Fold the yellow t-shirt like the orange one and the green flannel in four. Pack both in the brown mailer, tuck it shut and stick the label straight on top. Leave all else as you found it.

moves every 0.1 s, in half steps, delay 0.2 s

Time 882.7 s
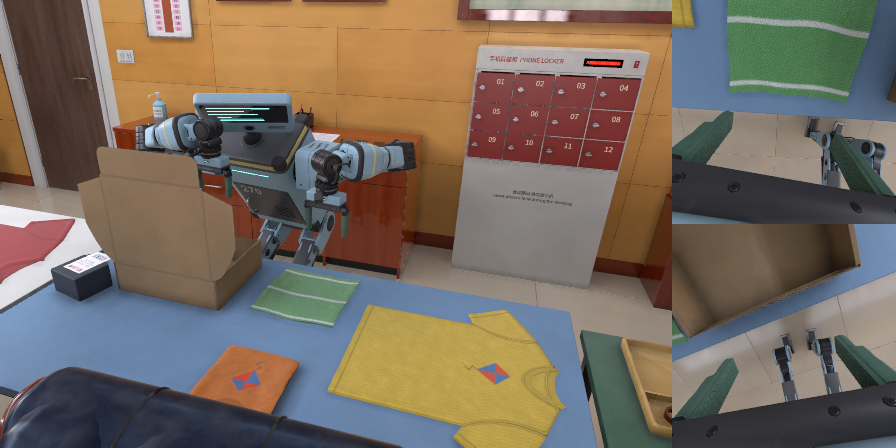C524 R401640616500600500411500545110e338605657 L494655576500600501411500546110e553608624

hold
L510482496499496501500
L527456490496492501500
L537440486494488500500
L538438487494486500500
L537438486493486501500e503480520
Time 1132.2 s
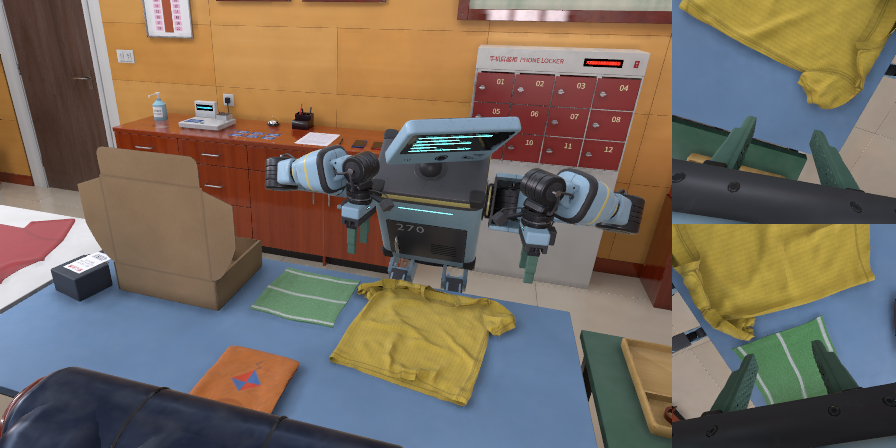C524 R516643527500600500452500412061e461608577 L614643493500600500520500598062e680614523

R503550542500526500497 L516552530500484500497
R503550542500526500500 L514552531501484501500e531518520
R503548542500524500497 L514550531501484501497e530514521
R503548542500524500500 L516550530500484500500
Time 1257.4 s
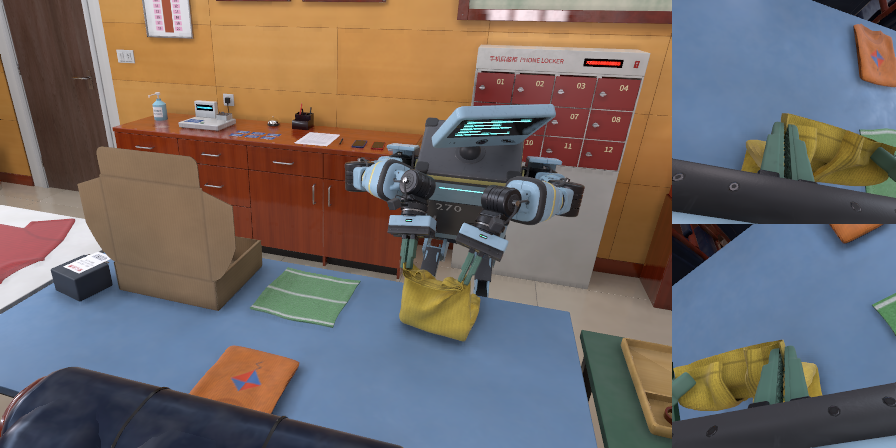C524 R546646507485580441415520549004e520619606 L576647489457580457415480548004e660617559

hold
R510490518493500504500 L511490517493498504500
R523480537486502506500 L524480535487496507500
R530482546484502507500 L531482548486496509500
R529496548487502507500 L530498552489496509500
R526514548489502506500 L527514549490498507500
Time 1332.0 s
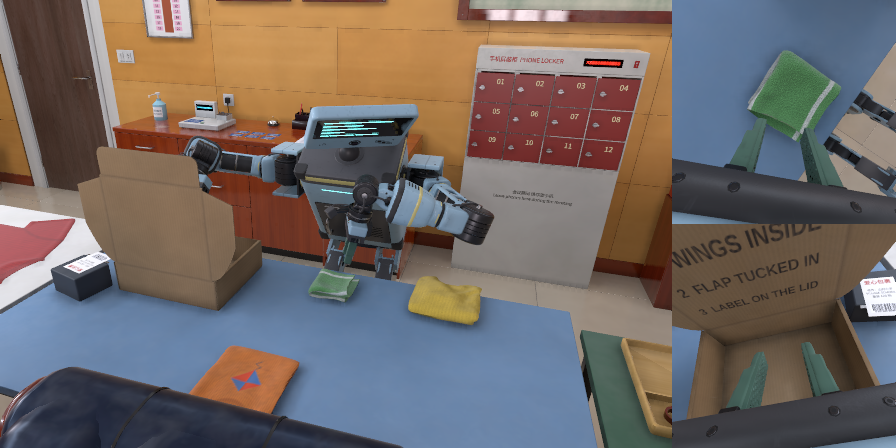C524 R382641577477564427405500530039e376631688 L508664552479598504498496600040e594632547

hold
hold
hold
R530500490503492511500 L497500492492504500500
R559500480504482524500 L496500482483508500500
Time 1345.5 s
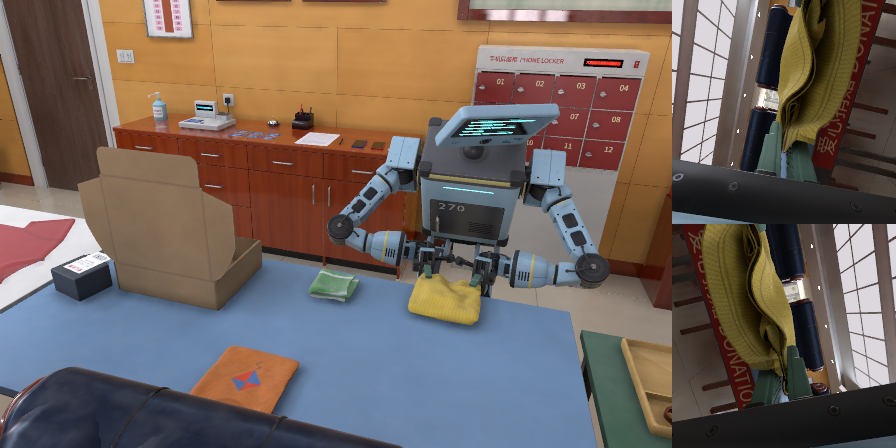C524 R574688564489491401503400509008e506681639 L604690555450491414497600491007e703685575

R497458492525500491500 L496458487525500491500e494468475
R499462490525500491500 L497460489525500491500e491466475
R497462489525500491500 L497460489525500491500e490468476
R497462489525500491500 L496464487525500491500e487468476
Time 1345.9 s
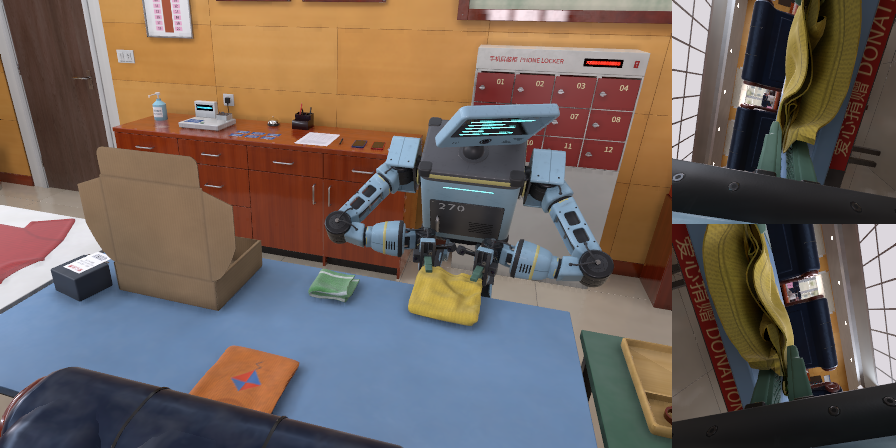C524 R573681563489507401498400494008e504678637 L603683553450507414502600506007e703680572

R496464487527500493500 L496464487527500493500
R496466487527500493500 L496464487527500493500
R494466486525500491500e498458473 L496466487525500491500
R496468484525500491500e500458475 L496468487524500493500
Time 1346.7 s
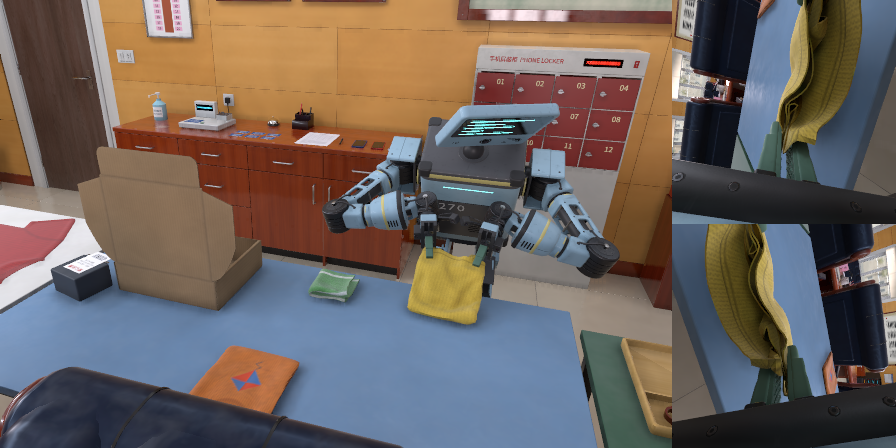C524 R571665557492544411486411457008e503662626 L601667547453544423514589542007e696666562

R496470484525500491500 L496470484527500493500
R496470487525500491500 L496470487525500491500
R496470490525500491500 L496468490525500491500
R499468493527500493500 L499468493524500493500
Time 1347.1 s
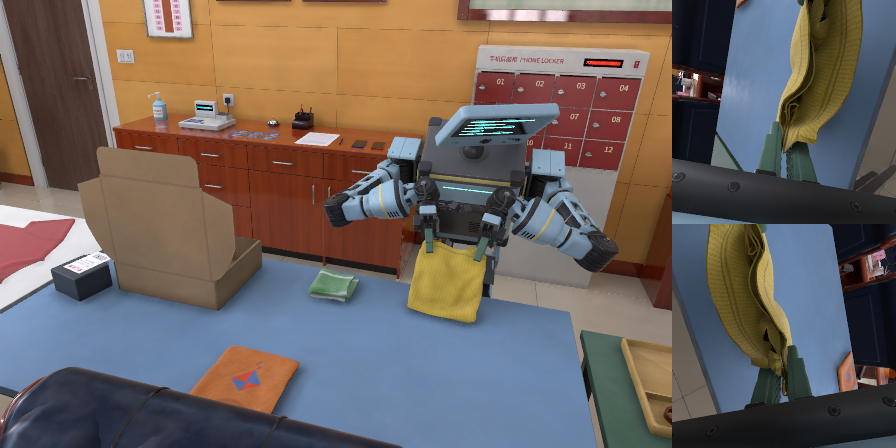C524 R570659553496560420480421441008e504654622 L600660543456561434519578559007e692659559

R500468494524500493500 L499470496524500493500e480464489
R500470497524500493500 L500470497525500491500e486452489
R499470499525500491500 L499468499525500491500e491444489
R500468500525500491500e508454486 L500468500524500493500e493442493
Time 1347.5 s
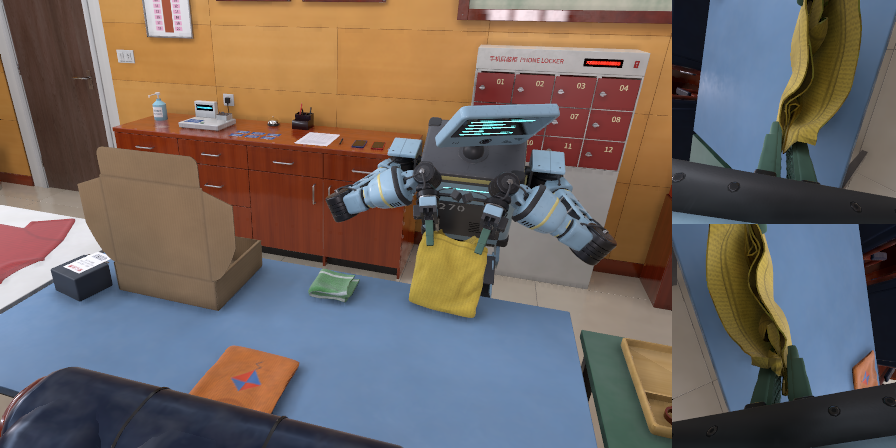C524 R569652551500575433476435428008e507648617 L600654541461575446524565573007e687652557

R501468501525500491500e504442490 L501468501525500491500e494442494
R499464501524500493500e504440493 L501464501525500491500e491440497
R500462503525500491500e506442494 L500464503524500493500e494440500
R501458507525500491500e510440496 L500460506524500493500e492444500
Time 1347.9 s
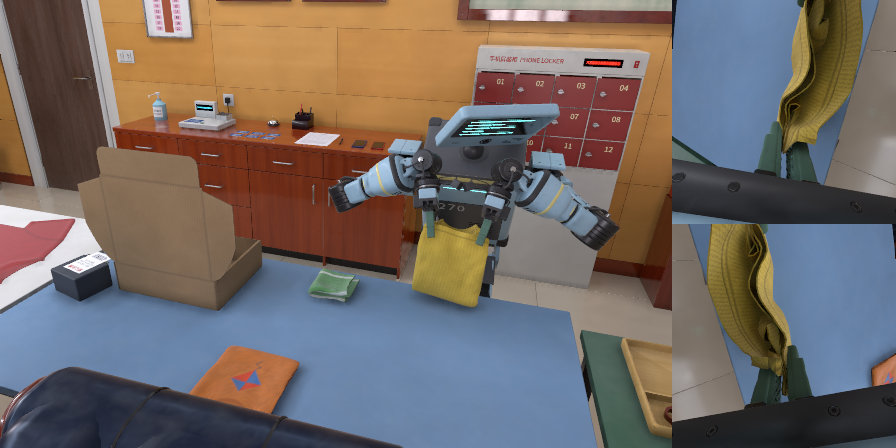C524 R569644551506587451472454416008e509635614 L600645541467587464528546584007e684636555

R504456513524500493500e510440499 L504456513524500493500e492444503
R507452518521500493500e510436501 L506450520523500494500e496436507
R509446525521500493500e506464503 L509446528521500493500e499432510
R510442532521500493500e509432511 L512444534521500493500e500432514
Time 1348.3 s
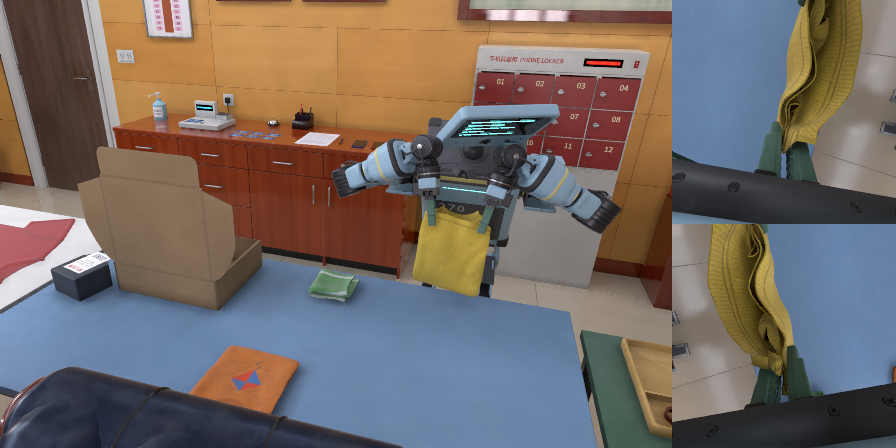C524 R570636553510593465470469409008e511625613 L600637543471593478530531590007e683626555

R512440537523500494500e507414521 L512440537523500494500e502430518
R510440538520502494500e510424521 L513442538520500494500e500432520
R509464525514500494500e507460513 L509464525513500496500e499458513
L501488507
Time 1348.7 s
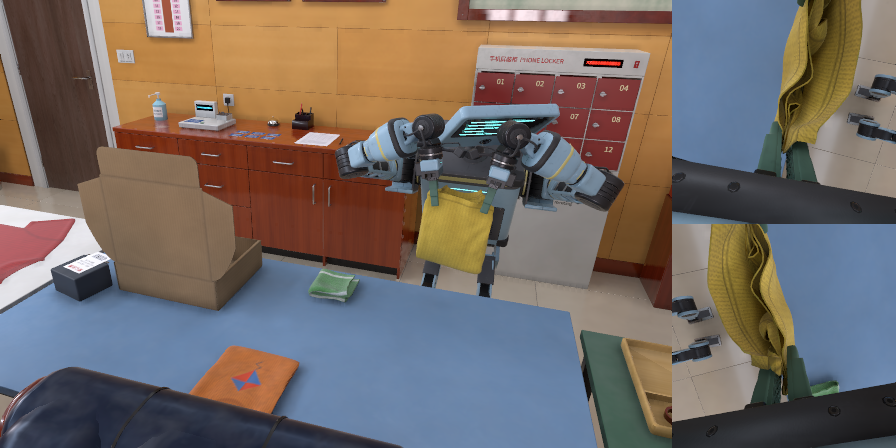C524 R572623560515597480469485406008e513610615 L603624551476597493531514594007e683610558

hold
hold
hold
hold
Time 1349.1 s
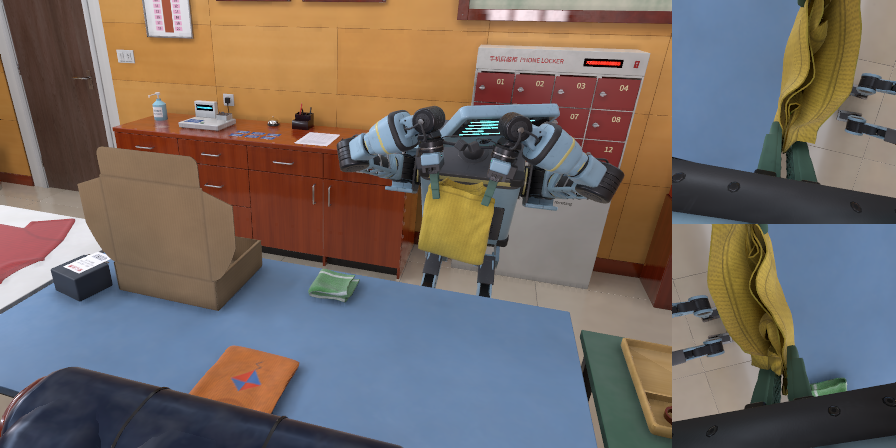C524 R573620562517597484469490405008e514604617 L603621552477597497531510594007e683605560

hold
hold
hold
hold
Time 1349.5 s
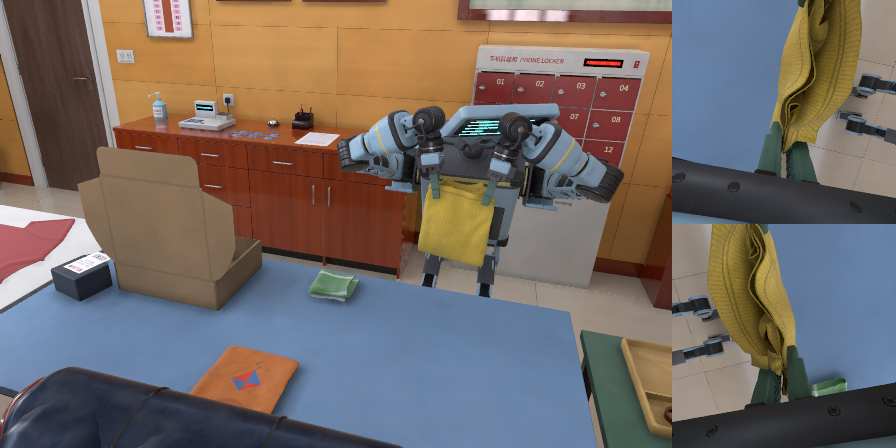C524 R573620562517597484469490405008e514604617 L603621552477597497531511594007e683605560

hold
hold
hold
hold
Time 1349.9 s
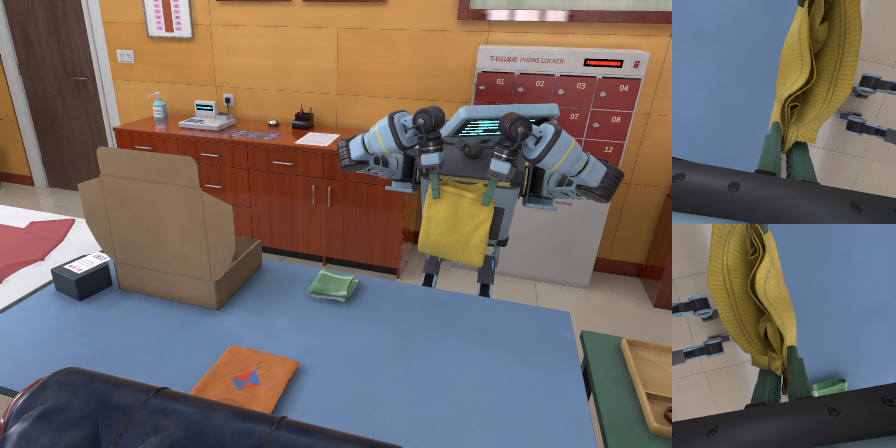C524 R573620562517597484469490405008e514604617 L603621552477597497531511594007e683605560

hold
hold
hold
hold
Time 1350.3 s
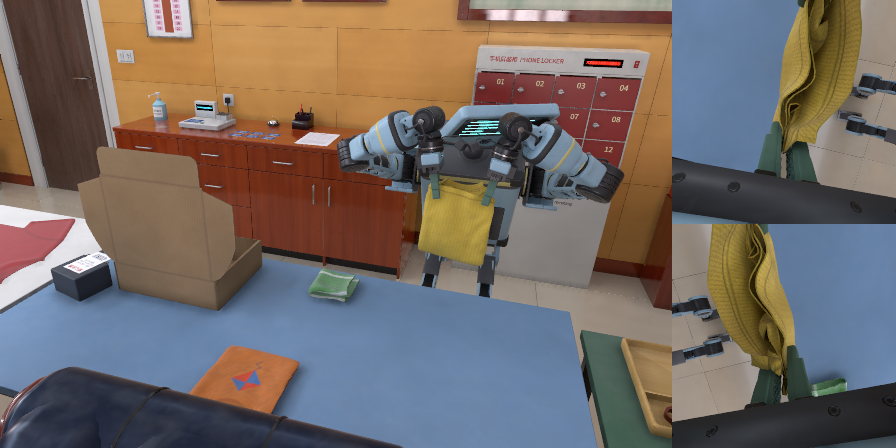C524 R573620562517597484469490405008e514604617 L603621552477597497531511594007e683605560

hold
hold
hold
hold
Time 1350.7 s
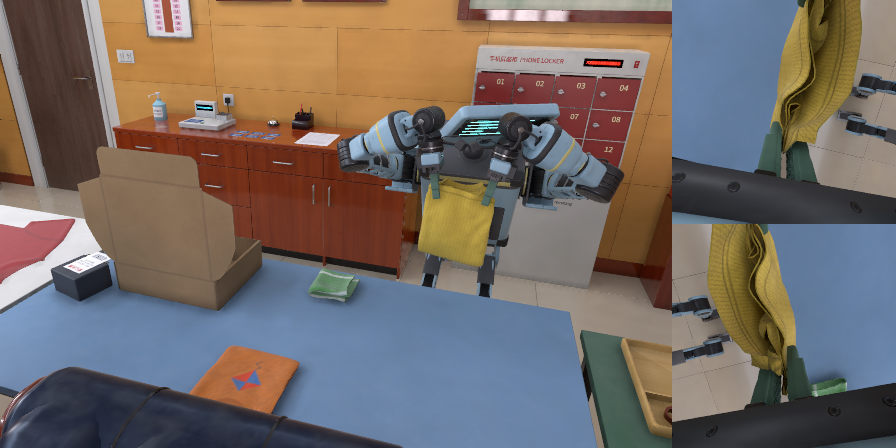C524 R573620562517597484469490405008e514604617 L603621552477597497531511594007e683605560

hold
hold
hold
hold
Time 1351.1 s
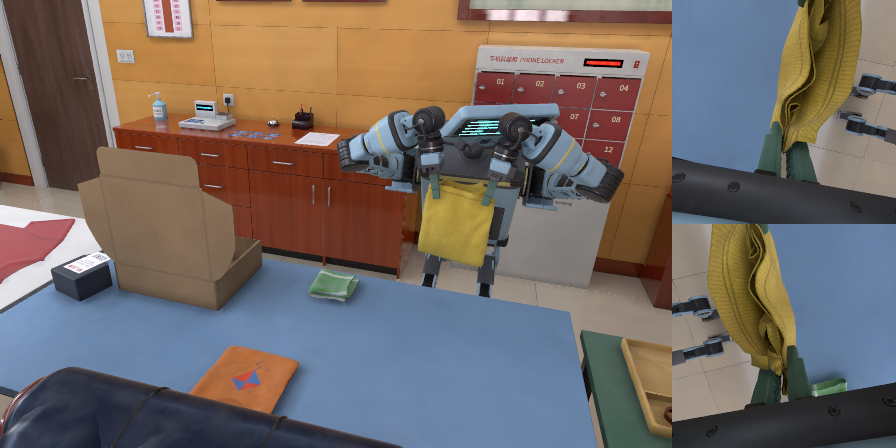C524 R573620562517597484469490405008e514604617 L603621552477597497531511594007e683605560

B500499500
B500498500
B501496500
B501494500
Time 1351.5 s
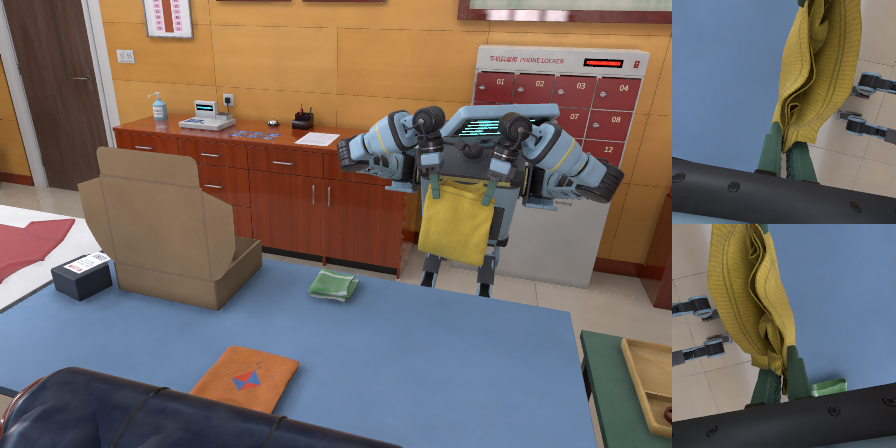C524 R573620563517597484469490405008e514604617 L603621553477597497531511594007e683605560

B501492500
B502490500
B502489500
B502487500
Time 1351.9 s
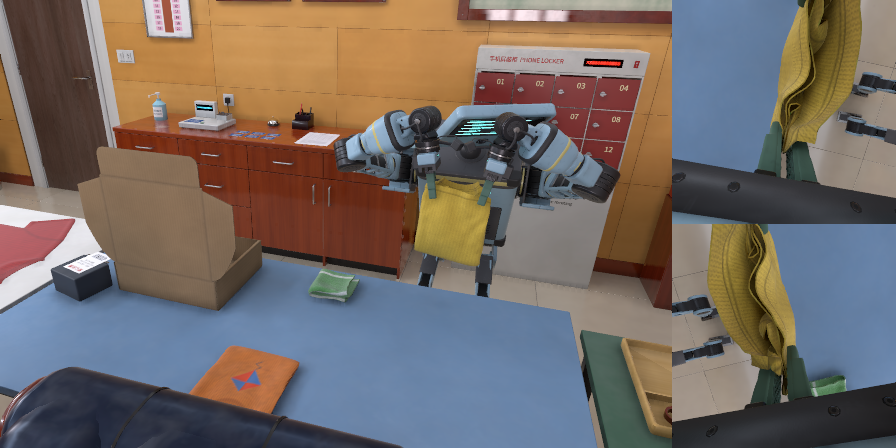C524 R570620563517597484469490405008e512604617 L600621553477597497531511594007e680605560

B503485500
B503483500
B503482500
B503480500
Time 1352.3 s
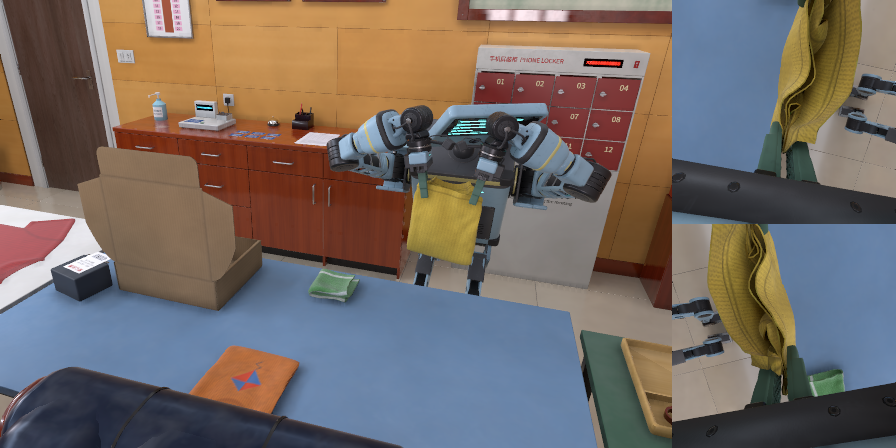C524 R564620564517597484469490405008e506604618 L594621554477597497531511594007e675605561

B504478500
B504477500
B504476500
B504474500
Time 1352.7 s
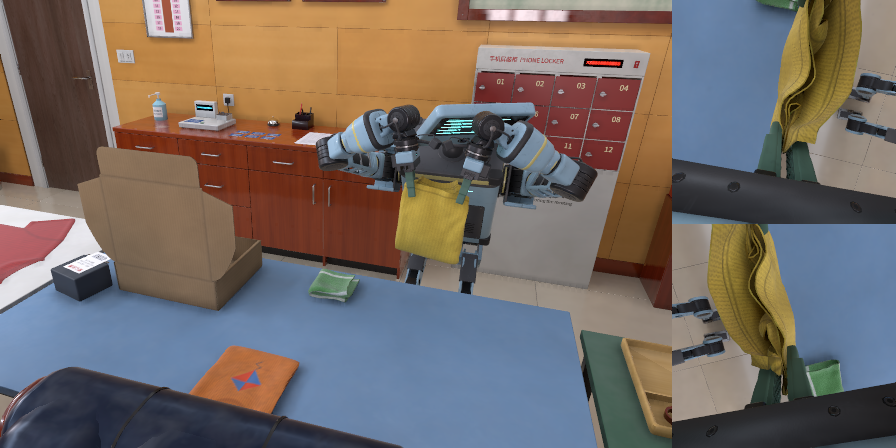C524 R555620565517597484469490405008e497604619 L585621555477597497531511594007e666605562

B505472500
B505471500
B505470500
B506469501
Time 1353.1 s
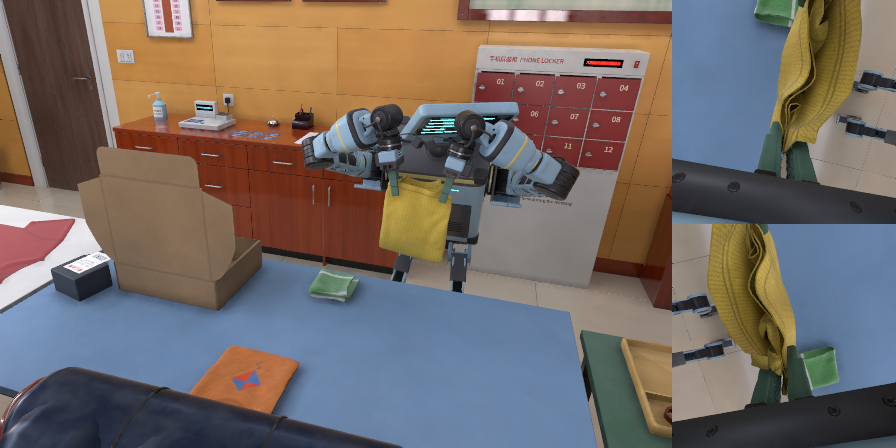C524 R543620567517597484469490405008e486604621 L573621557477597497531511594007e654605564

B506467501
B506467500
B506466500
B506465500
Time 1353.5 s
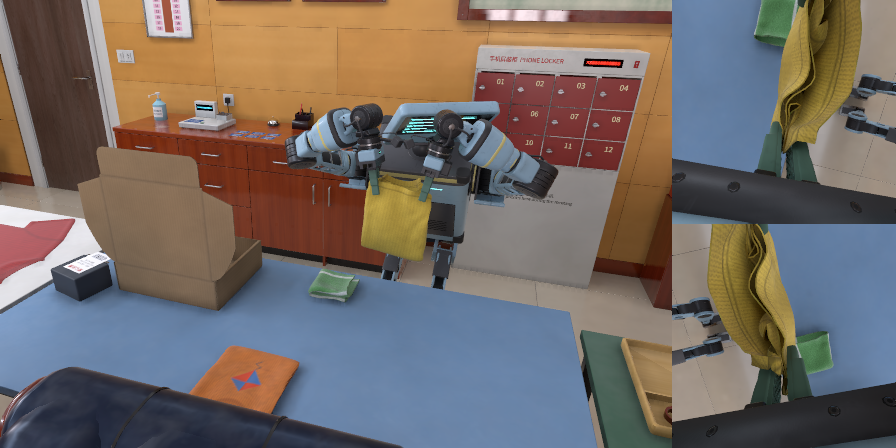C524 R529620569517597484469490405008e472604623 L559621559477597497531511595007e641605566

B506463500
B506462500
B506462500
B507462500
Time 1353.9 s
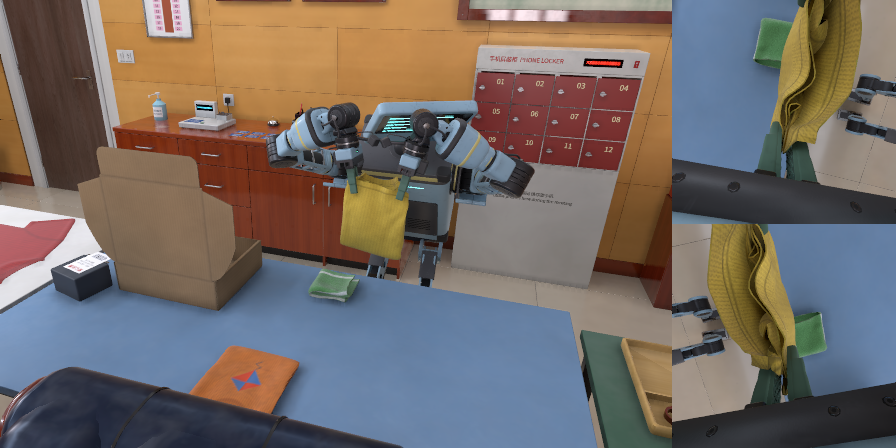C524 R513620571517597484469490405008e456604625 L543621561477597497531511594007e625605569

B507462500
B507461500
B507460500
B507460500
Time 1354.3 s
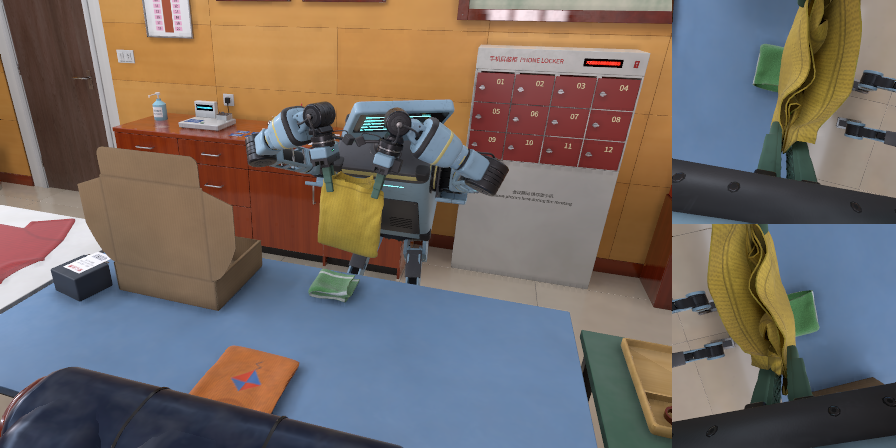C524 R496620574517597484469490405008e439604628 L526621564477597497531511594007e608605571

B506460500
B506460501
B507460501
B507460500
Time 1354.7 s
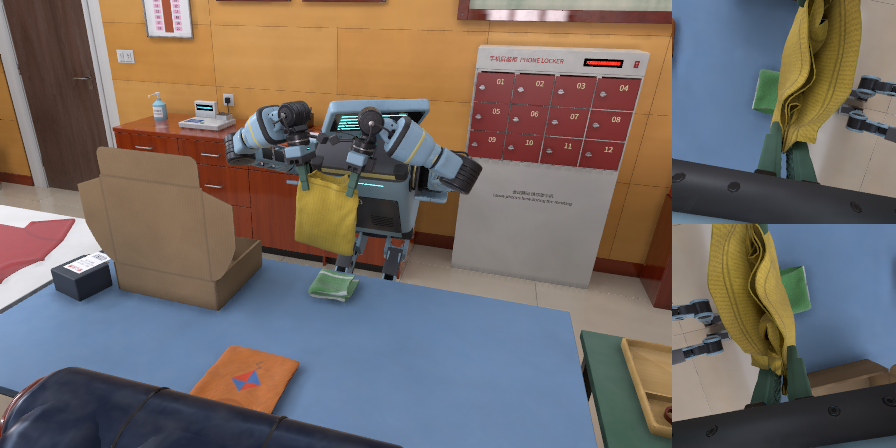C524 R478620577517597484469490405008e421604631 L508621567477597497531511595007e590605574

B507460500
B507460500
B507461500
B507461500
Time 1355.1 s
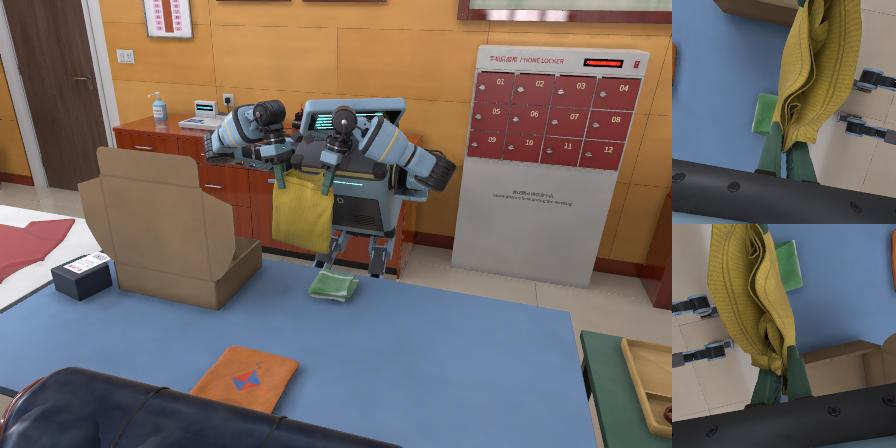C524 R460620579517597484469490405008e403604633 L490621569477597496531511595007e572605577

B506462500
B506462500
B506463500
B506464500
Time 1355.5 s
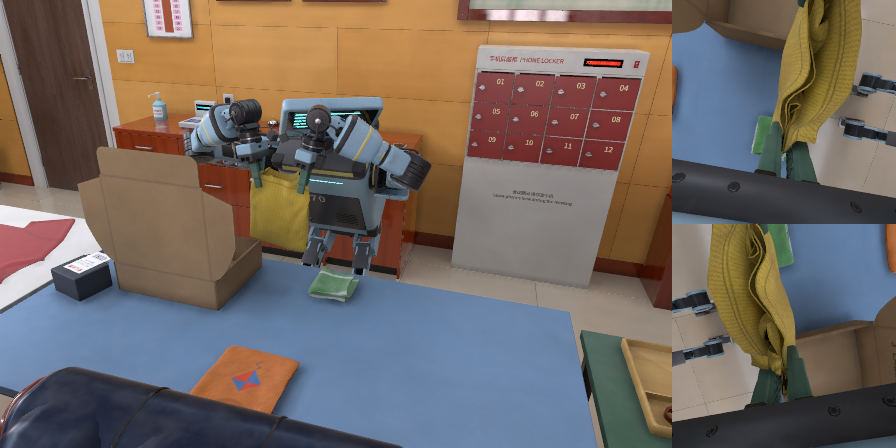C524 R443620582517597484469490405008e386604636 L473621572477597497531511595007e555605579

B506465500
B506465500
B506466500
B506467501
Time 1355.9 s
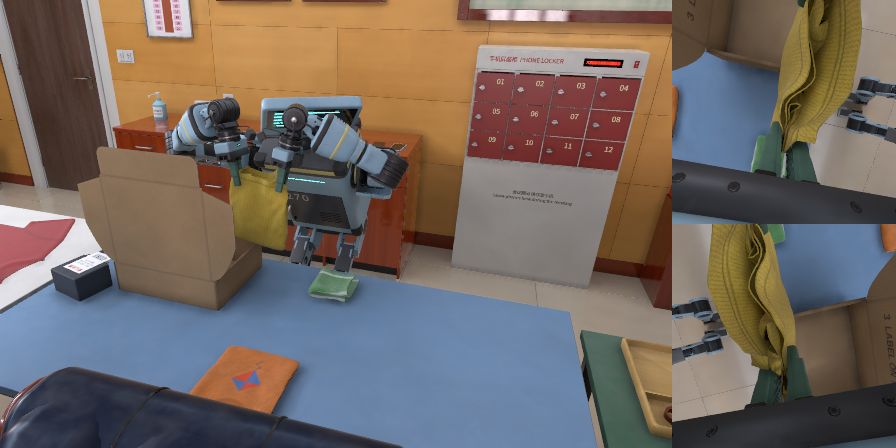C524 R427620584517597484469490405008e370604638 L457621574477597496531511595007e539605582

B506469501
B505470500
B505471500
B505472500
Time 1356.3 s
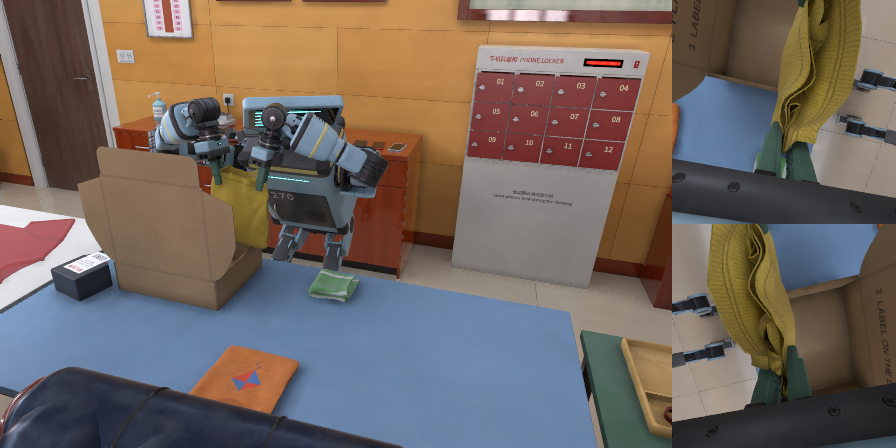C524 R413620586517597484469490405008e355604640 L443621576477597496531511595007e524605584

B504474500
B504476500
B504477500
B504478500
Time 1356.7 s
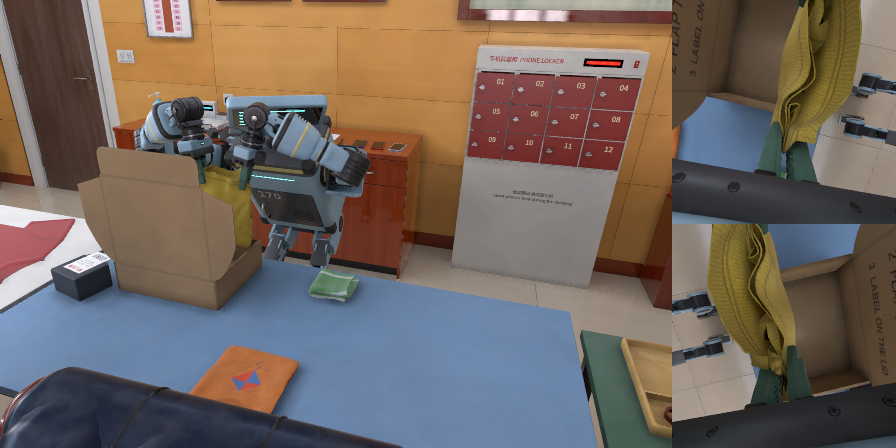C524 R400620588517597484469490405008e343604642 L431621578477597496531511595007e512605586

B503480500
B503482500
B503484500
B503485500
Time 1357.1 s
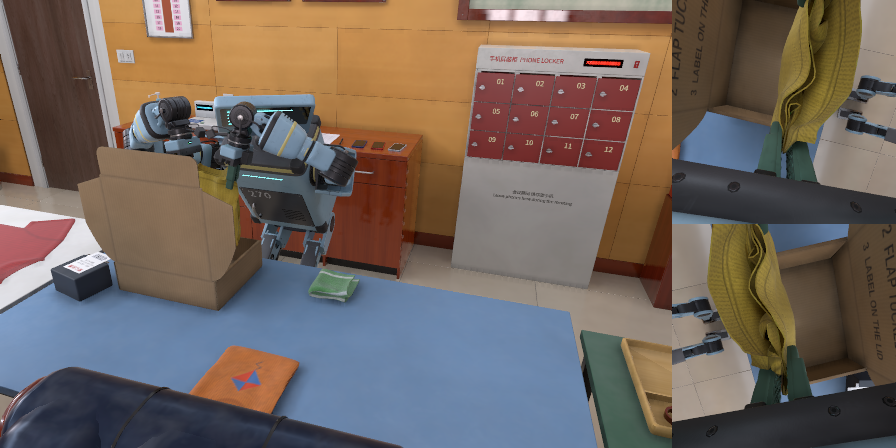C524 R391620589517597484469490405008e333604643 L421621580477597496531511595007e502605587

L500500500 B502486500
B502488500
B502490500
B501493500
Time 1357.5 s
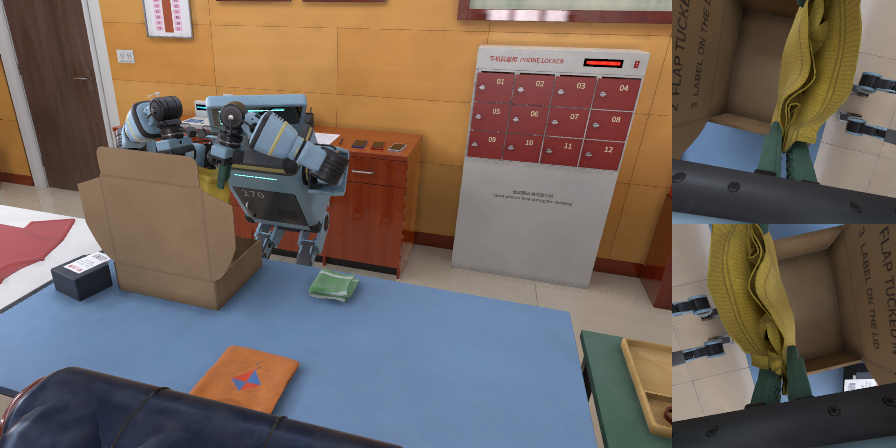C524 R384620590517597484469490405008e325604644 L414621581477597496531511595007e494605588

B501495500
B501496500
hold
hold
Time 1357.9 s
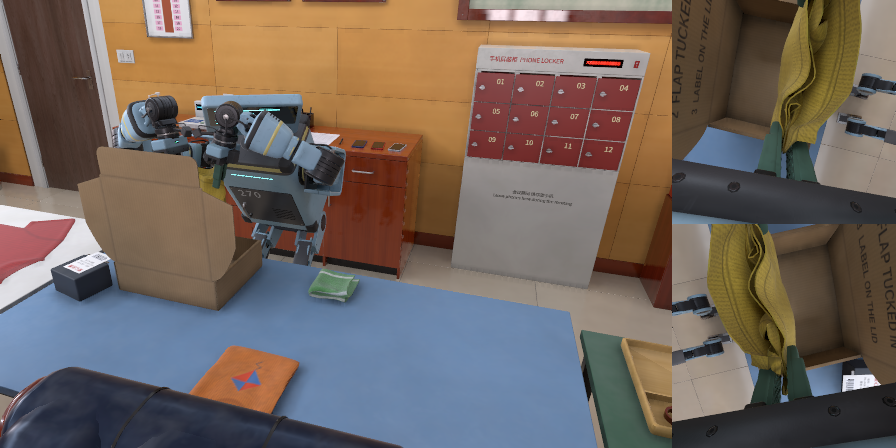C524 R382620591517597484469490405008e323604645 L412621581477597496531511595007e492605589

hold
hold
hold
hold
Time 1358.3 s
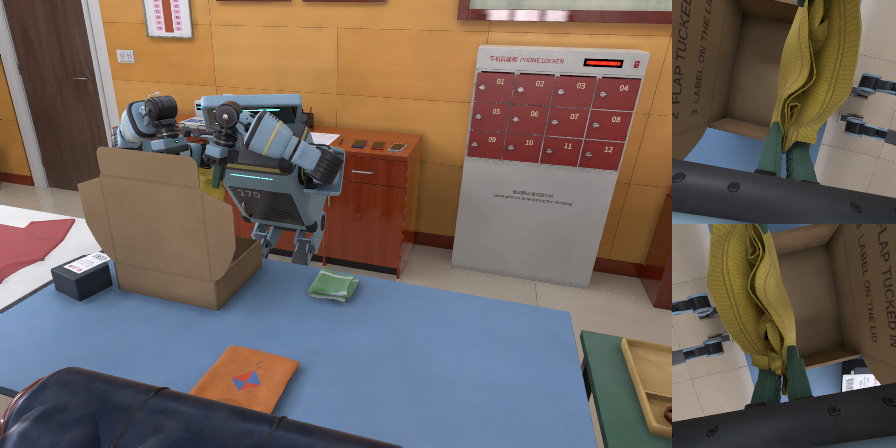C524 R382620591517597484469490405008e322604645 L412621581477597496531511595007e491605589

hold
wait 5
R504516516503500500500 L504516516503500500500
R509532528506500497500 L509532528506500497500
R510538532506500497500 L510540530507500499500
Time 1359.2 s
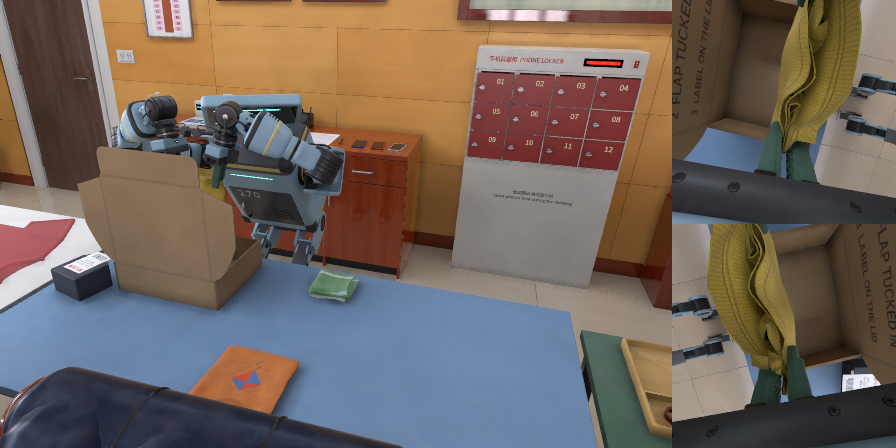C524 R382620591517597484469490405008e322604645 L412622581477597497531511595007e491605589

R510538530507502499500 L509540528507502499500
R509542525507502499500 L509540525508502497500
R506542520507500499500 L506542520
R503544517507500499500 L504546516506500497500
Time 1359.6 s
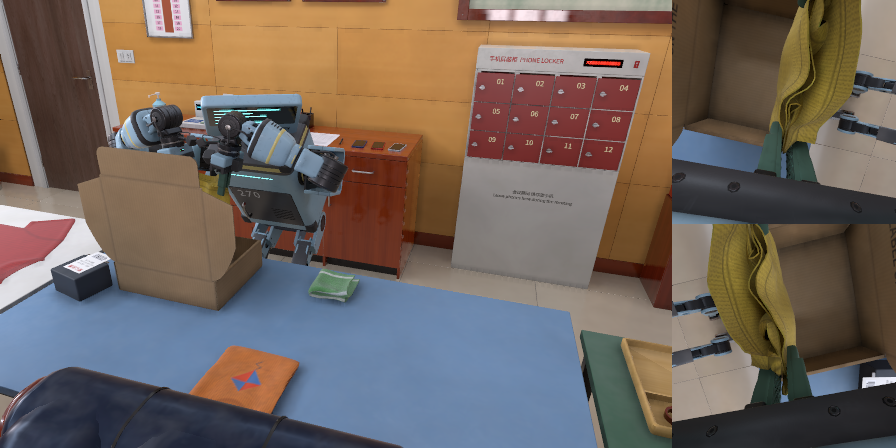C524 R384629598518598488469494405008e319609646 L414630588478598501531506595007e495610587

R504546516506500497500 L506548514506500497500
R504548513504500499500e487522504 L504548513504500499500e513524496
R503546508504500499500e492518503 L501546507504500499500e513518496
R500542497507500499500 L499542496507500499500
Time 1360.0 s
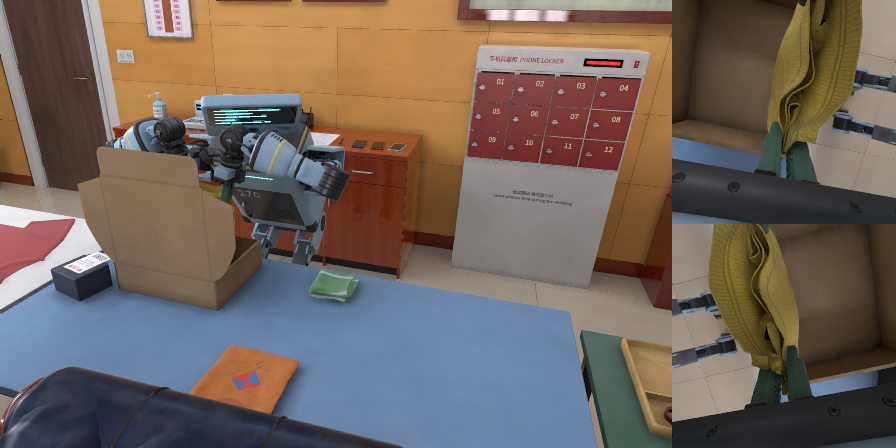C524 R385639601519598492469498405008e316615646 L415641592480598505532502595007e497616586

R494540486508500497500 L496538484508500497500
R491538475510500496500 L493536473508500497500
R490532468510500496500 L490532468508500497500
R490528465508500497500 L488528466508500497500
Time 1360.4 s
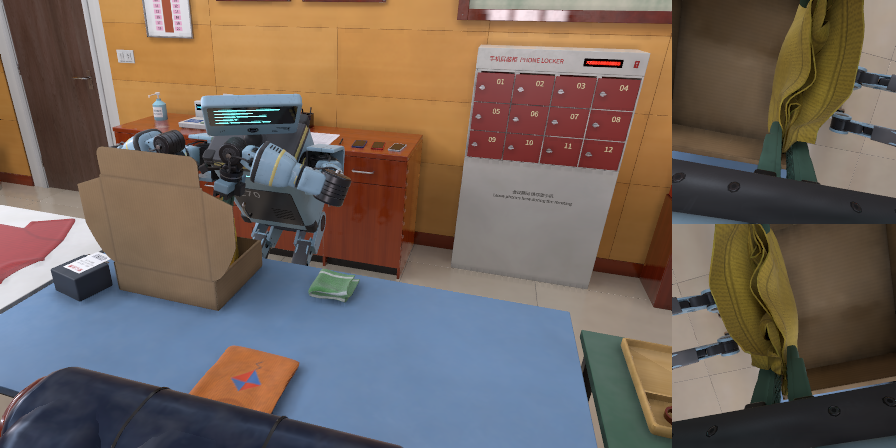C524 R384648600521598497469503405008e315620646 L415650590481598510531497595007e498621585

R490526465508500497500 L490526465508500497500
R487526465508500497500 L488526463508500497500
R487528465508500497500 L488526463508500497500
R490528465507500499500 L488528466507500499500
